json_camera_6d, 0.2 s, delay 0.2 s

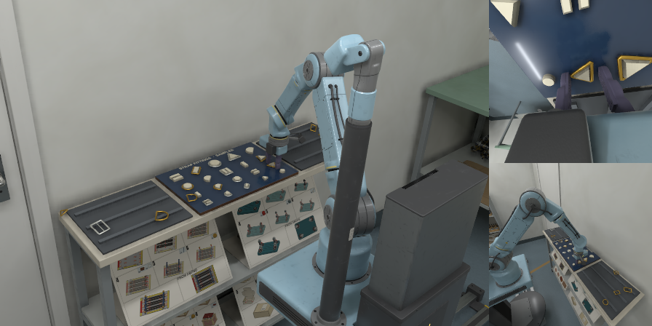R 113 7 1929, -3 86 51, -63 -41 66, 38. Base. Camera 1847, 3 -86 -51
{"arm": {"position": [0.113, 0.007, 1.929], "rotation": [-0.775, 0.298, -0.557, -0.631, -0.413, 0.657], "gripper": 0.038}, "base": [0.000, 0.000, 0.000]}

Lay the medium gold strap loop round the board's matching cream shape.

{"arm": {"position": [0.115, 0.002, 1.924], "rotation": [-0.777, 0.297, -0.555, -0.628, -0.414, 0.658], "gripper": 0.047}, "base": [0.000, 0.000, 0.000]}
